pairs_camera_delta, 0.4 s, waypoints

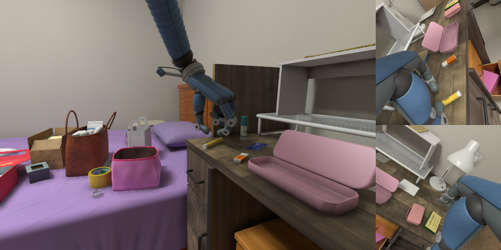R 205 -90 -10, 1 98 18, 93 -7 36, 154, tips 26 -17 196, 37 167 199, 7 168 200, -22 168 194. L 93 32 643, 7 96 26, -79 -11 61, 16, tips 29 -45 176, 31 -104 179, 11 -70 120, -18 -65 107. Camera 941, -1 -98 -18

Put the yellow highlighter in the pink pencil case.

R: position x=+0 y=+0 z=+0 rotation rx=-0.1 ry=+0.0 rz=+0.0 | L: position x=-1 y=+38 z=+7 rotation rx=+0.3 ry=+1.0 rz=+0.2 grip=-1 thumb thumb_x=+0 thumb_y=+0 thumb_z=+0 index index_x=+0 index_y=+0 index_z=+0 middle middle_x=+0 middle_y=+0 middle_z=+0 ring ring_x=+0 ring_y=+0 ring_z=+1
